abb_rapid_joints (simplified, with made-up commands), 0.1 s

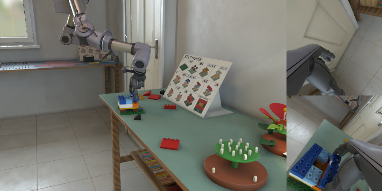R joints 11 38 63 71 -94 -113, 357 -481 86, -1 0 -100, -9 100 0, 90, tips 14 -4 124, 25 100 125, 5 101 125, -12 42 56, -28 39 51. L joints -29 11 126 -4 -89 -1, 218 358 152, -47 26 -85, -88 -3 48, 96, tips 15 12 123, 26 -105 124, 5 -106 125, -16 -106 122, -39 -101 104. Torso joints 576. Base. Camera 254 -1757 428, 11 96 -26, 99 -12 0
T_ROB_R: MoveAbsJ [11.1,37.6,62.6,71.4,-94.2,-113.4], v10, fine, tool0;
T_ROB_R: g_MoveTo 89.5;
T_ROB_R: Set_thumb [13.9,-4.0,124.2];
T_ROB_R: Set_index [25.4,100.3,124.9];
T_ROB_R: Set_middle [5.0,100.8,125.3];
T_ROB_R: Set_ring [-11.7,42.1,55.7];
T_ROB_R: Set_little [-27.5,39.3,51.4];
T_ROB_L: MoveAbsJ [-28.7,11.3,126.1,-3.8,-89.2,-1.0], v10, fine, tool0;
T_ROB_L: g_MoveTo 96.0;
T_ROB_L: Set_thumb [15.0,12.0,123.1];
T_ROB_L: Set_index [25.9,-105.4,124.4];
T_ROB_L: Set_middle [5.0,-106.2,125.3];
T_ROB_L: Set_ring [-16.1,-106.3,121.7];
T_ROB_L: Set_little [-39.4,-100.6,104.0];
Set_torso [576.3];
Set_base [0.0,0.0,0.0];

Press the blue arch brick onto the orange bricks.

T_ROB_R: MoveAbsJ [11.1,37.1,61.6,70.8,-93.6,-114.4], v50, fine, tool0;
T_ROB_R: g_MoveTo 74.7;
T_ROB_R: Set_thumb [18.0,40.0,121.2];
T_ROB_R: Set_index [23.4,75.3,126.9];
T_ROB_R: Set_middle [5.0,79.0,124.2];
T_ROB_R: Set_ring [-11.6,42.1,55.6];
T_ROB_R: Set_little [-27.3,39.3,51.3];
T_ROB_L: MoveAbsJ [-28.7,11.3,126.1,-3.7,-89.2,-0.9], v10, fine, tool0;
T_ROB_L: Set_little [-39.7,-102.0,103.2];
Set_base [-0.1,0.2,0.0];
